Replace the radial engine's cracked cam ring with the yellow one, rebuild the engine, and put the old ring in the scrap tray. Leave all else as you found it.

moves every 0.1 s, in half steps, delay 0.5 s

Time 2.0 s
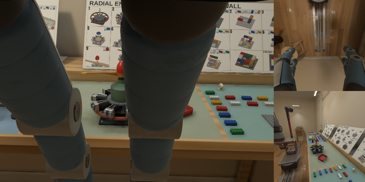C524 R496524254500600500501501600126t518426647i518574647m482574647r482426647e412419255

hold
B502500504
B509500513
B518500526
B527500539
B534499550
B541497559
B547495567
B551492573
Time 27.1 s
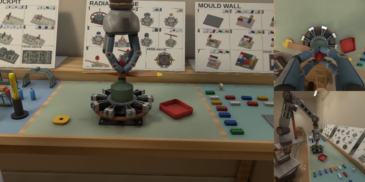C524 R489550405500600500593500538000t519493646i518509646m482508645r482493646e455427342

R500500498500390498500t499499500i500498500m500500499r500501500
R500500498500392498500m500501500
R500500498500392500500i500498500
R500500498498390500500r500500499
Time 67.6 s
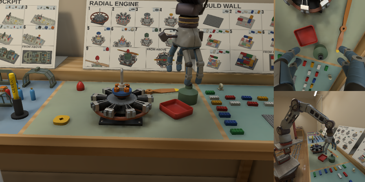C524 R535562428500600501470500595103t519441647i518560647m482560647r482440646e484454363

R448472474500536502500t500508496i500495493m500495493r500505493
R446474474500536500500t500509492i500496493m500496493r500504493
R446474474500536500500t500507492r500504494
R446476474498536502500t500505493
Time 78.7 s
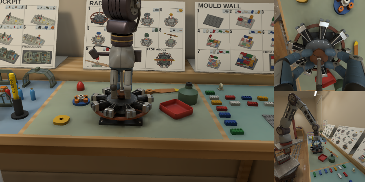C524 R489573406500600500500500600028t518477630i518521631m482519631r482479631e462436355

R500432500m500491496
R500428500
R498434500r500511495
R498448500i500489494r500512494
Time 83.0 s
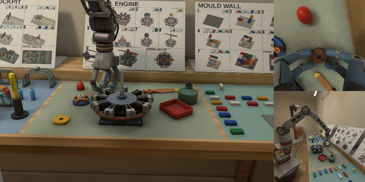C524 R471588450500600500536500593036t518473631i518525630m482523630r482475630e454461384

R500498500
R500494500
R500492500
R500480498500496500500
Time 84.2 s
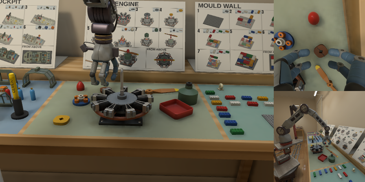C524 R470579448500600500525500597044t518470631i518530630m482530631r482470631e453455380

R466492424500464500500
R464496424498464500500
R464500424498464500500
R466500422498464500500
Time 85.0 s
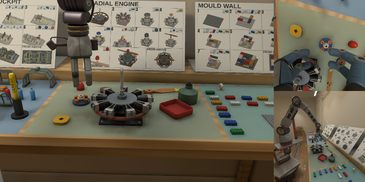C524 R456569417500600501471500596044t518470631i518530630m482530631r482470631e445435359

R483500463500484500500
R491500483500492500500
R498500494
hold
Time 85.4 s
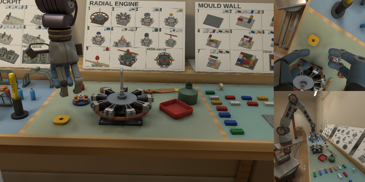C524 R449570401500600501446500584044t518470631i518530630m482530631r482470631e441429350

hold
hold
R502514500
R504532498
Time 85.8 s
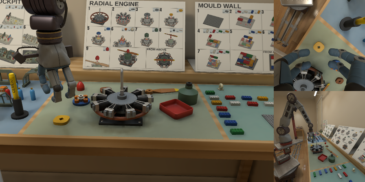C524 R446570394500600501437500578044t518470631i518530630m482530631r482470631e439426346

R506552498500498500500
R504564498
R502566500500498500500
R500558500
R500542500
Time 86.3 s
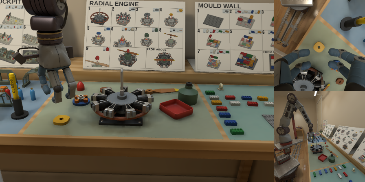C524 R446571394500600500437500578044t518470631i518530630m482530631r482470631e439427347

R500528500
hold
R500504500
hold
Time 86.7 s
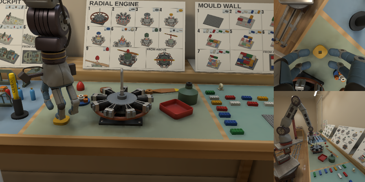C524 R447583394500600500436500577044t518470631i518530630m482530631r482470631e442433358

hold
Rt500503500i500499500m500498500r500502500
Rt500506500i500495500m500495500r500505500
Rt500509500i500492500m500491500r500508500
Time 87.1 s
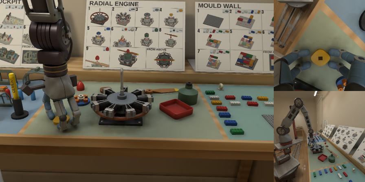C524 R447590394500600500436500577044t518470631i518530630m482530631r482470631e443438364

Rt500510500i500489500m500489500r500510500
Rt500508500i500490500m500495500r500510500
Rt500500499i500495500m500499500r500505500
Rt500496498i500498499m500497498r500501499
Rt500498497i500494496m500492496r500505496
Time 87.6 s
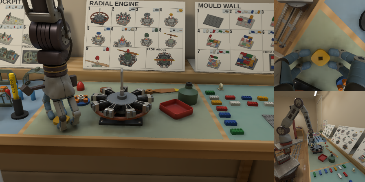C524 R447590394500600500436500577040t518473631i518529630m482528631r482472631e443438364

Rt500502498i500490495m500489495r500509495
Rt500502499i500492496m500491496r500509496
R500498500i500493497m500493497
R500490500
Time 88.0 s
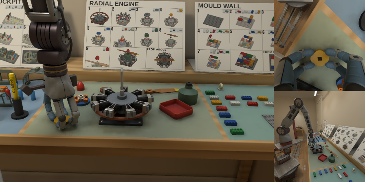C524 R447590393500600500436500577026t518480632i518521632m482522632r482480631e442438364

R500478500
R500460500
R500450500
R500452500
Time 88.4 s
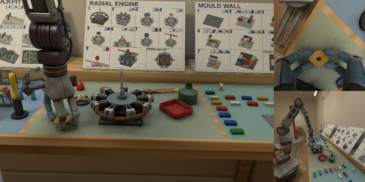C524 R447590394500600500436500577027t518477629i518520630m482520630r482478631e443438364

R500466500
R500482500
hold
hold
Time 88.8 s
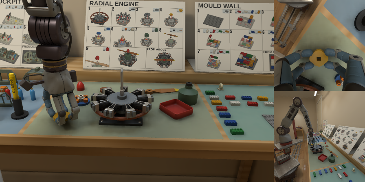C524 R447585394500600500436500577027t518477629i518520630m482520630r482478631e442435360

hold
R506484504500506500500
R517468507500512500500
R537452511500522500500
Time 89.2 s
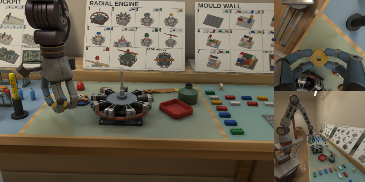C524 R447578393500600500436500577027t518477629i518520630m482520630r482478631e441430353

R555442514498530500500
R567436517500534500500
R574436521500534500500
R576438522500534500500
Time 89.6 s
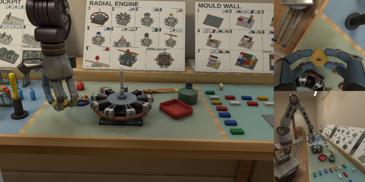C524 R448575394500600500439500579027t518477629i518520630m482520630r482478631e441429352

R578442524500534500500
R580448524500536500500t500503499i500492497m500492497r500511496
R582454522500536500500i500493497m500493497r500510496
R576470520500530498500
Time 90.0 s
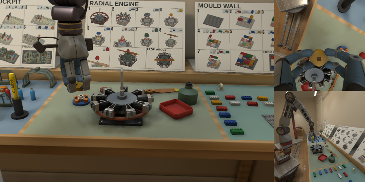C524 R460563397500600500458500591027t518477629i518520630m482520630r482478631e444425343

R566490519498526498500t500502499i500494497r500509496
R541512513498518500500
R516526505500510500500
R504528500
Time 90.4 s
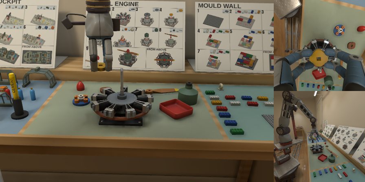C524 R477551402500600501483499599027t518477630i518520630m482520630r482478631e449424339

R500522500
R500512500
hold
hold
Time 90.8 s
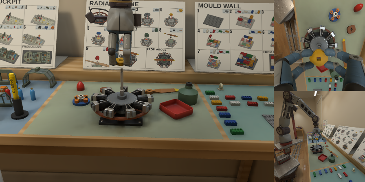C524 R489550406499600500500500600027t518477630i518520630m482520630r482478631e455426342

hold
R500516500
R500536500
R500552502
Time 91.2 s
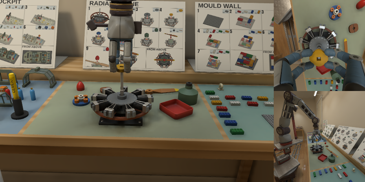C524 R489554406500600500500500600027t518477630i518520630m482520630r482478631e456428344

R500556500
R500552500
R500542500
R500532500
R500524500
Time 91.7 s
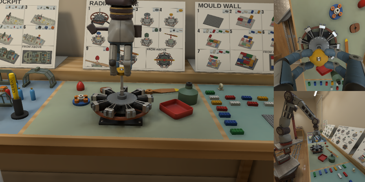C524 R489557406500600500500500600027t518477630i518520630m482520630r482478631e457429346

R500520500
R500518500
R500512500
hold
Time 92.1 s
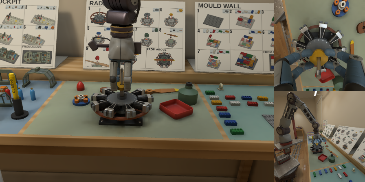C524 R489568406500600500500500600027t518477630i518520630m482520630r482478631e461434352

hold
Rt500501500i500497499m500496499r500505498
R498500500t500501500i500499500m500499500r500501500
Rt500499500i500501500m500501500r500499500
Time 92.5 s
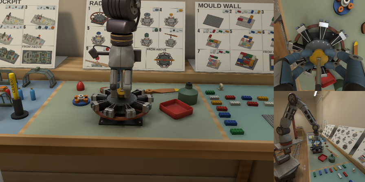C524 R489573406500600500500500600027t518477630i518520630m482520630r482478631e462436355

hold
Rt500498500i500502500m500502500r500499500
Rt500498500i500502500m500502500r500498500
Rt500495500i500506500m500506500r500494500
Rt500492501i500509500m500510500r500490500
Rt500491505i500511503m500511503r500490503
Rt500495504r500494503
